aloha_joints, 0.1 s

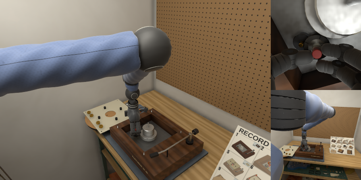R joints 96 40 -127 98 -56 1 -83, 750 -293 72, 0 2 -100, -65 -76 -1, 7, tips 0 -16 159, 15 18 160, -15 11 160. Torso joints 888. Base. Camera 121 -862 796, 67 58 -47, 63 -77 -5
[1.683, 0.700, -2.213, 1.717, -0.982, 0.014, -1.450, 0.05, 0.000, -0.016, 0.159, 0.015, 0.018, 0.160, -0.015, 0.011, 0.160, 0.888, 0.000, 0.000, 0.000]

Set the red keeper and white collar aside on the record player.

[1.683, 0.700, -2.213, 1.717, -0.982, 0.014, -1.450, 0.04, 0.000, -0.015, 0.158, 0.015, 0.016, 0.160, -0.015, 0.008, 0.160, 0.888, 0.000, 0.000, 0.000]
